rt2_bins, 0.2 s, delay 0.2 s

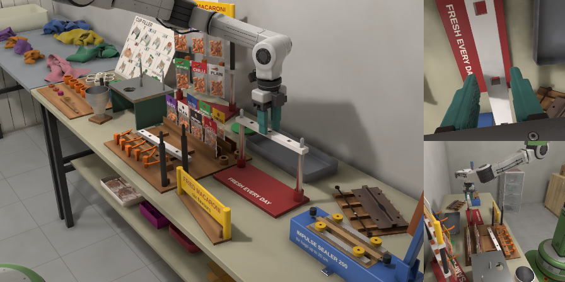R 803 -197 199, 1 -4 -100, 98 20 0, 38. Base. Camera 41 -1386 882, 39 80 -46, 90 -44 -2

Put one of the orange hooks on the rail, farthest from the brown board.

0 109 146 130 129 131 159 179 128 128 128
